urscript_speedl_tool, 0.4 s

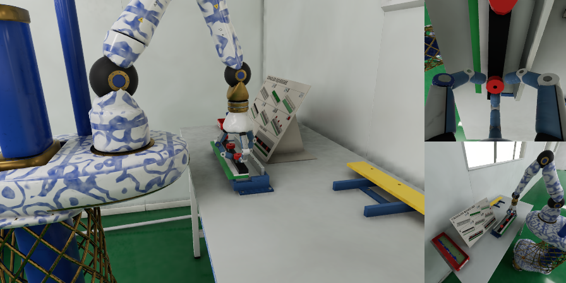R 68 332 853, 0 100 -1, 96 0 -29, 36, tips 0 -26 132, 23 13 133, -22 13 133. Base. Camera 406, -1 30 95, 100 4 0

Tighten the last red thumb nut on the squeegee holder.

speedl(in_tool([-0.002, -0.001, -0.002, 0.00, 0.01, -2.22]), a=5)
rq_move(190)
set_thumb([0.000, 0.000, 0.000])
set_index([0.000, 0.000, 0.000])
set_middle([0.000, 0.000, 0.000])
set_base([0.000, 0.000, 0.000])
